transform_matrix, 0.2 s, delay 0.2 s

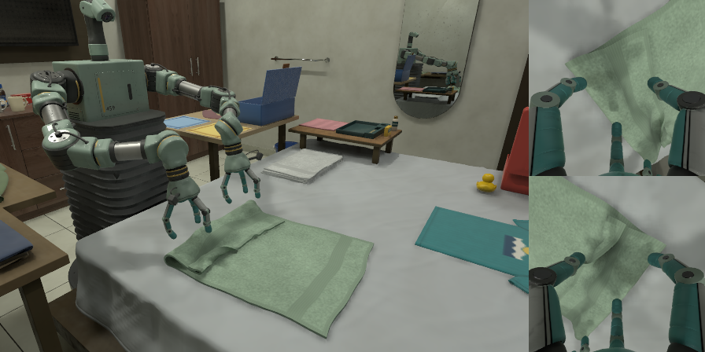R 650 -195 104, 24 1 -97, -97 -2 -24, 99, tips 0 -59 147, 50 29 147, -49 29 147. L 644 62 106, 23 0 -97, 97 3 23, 97, tips 0 57 147, 49 -28 147, -48 -28 147. Base. Camera 1279 -788 597, -50 78 -37, 84 54 0
right matrix: 0.026 -0.972 0.235 0.650 -1.000 -0.025 0.010 -0.195 -0.003 -0.235 -0.972 0.104; gripper: 0.099; thumb: 0.000 -0.059 0.147; index: 0.050 0.029 0.147; middle: -0.049 0.029 0.147
left matrix: -0.028 0.972 0.231 0.644 1.000 0.027 0.004 0.062 -0.002 0.231 -0.973 0.106; gripper: 0.097; thumb: 0.000 0.057 0.147; index: 0.049 -0.028 0.147; middle: -0.048 -0.028 0.147
base: 0.000 0.000 0.000

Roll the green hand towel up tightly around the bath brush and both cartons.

right matrix: 0.026 -0.994 0.103 0.617 -1.000 -0.026 0.003 -0.173 -0.001 -0.103 -0.995 0.120; gripper: 0.142; thumb: 0.000 -0.083 0.147; index: 0.071 0.041 0.147; middle: -0.071 0.041 0.147
left matrix: -0.028 0.994 0.105 0.612 1.000 0.028 0.001 0.038 -0.002 0.105 -0.994 0.122; gripper: 0.142; thumb: 0.000 0.082 0.147; index: 0.071 -0.041 0.147; middle: -0.070 -0.041 0.146
